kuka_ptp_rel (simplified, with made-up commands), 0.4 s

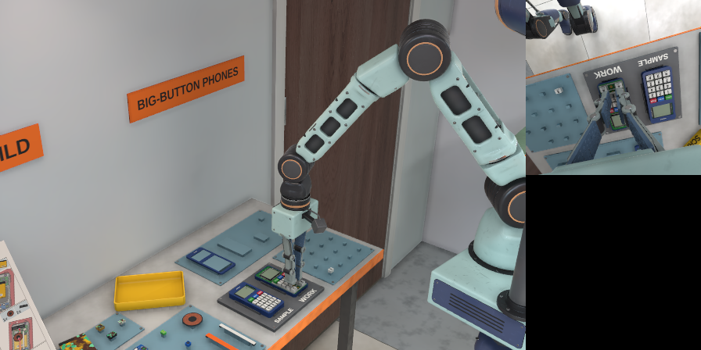R joints -47 32 -12 113 11 36 18, 386 271 49, 0 0 -100, -17 99 0, 12. Torso joints 352. Base. Camera -467 1121 898, 67 -59 -44, -66 -75 0

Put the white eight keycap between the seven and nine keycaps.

PTP_REL {A1 0.30, A2 0.68, A3 0.24, A4 0.22, A5 0.23, A6 -0.90, A7 -0.30}
GRIP(8.3)
